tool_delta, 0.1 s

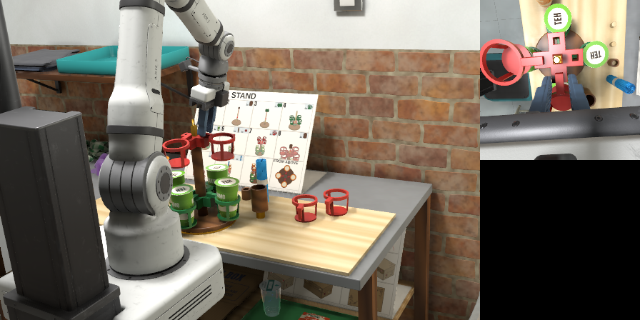R -123 444 1565, -22 97 13, 50 0 87, 23. Camera 714, -3 32 95, 100 8 0

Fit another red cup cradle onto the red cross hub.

R490506483503500489500
